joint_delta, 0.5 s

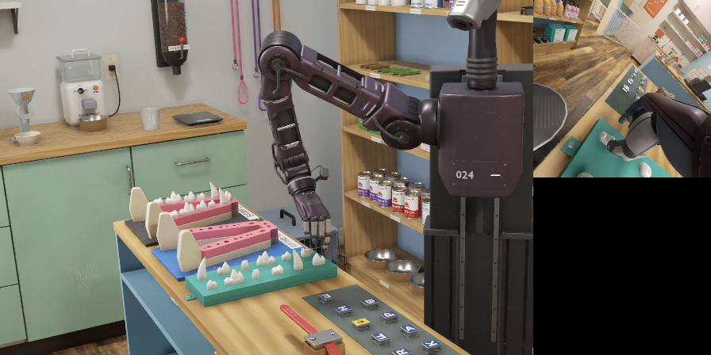R joints -27 132 -80 136 72 52 -21, 140 -347 79, 0 0 -100, 77 64 0, 19, tips 13 17 105, 13 61 105, 5 37 62, -9 33 56, -18 32 50. Torso joints 711. Base. Camera 1787 19 712, -92 -27 -27, -27 96 -5

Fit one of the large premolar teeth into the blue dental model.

R498495505495499496502496t500503499i499498500m500500500r500501500l501501500 B500500500
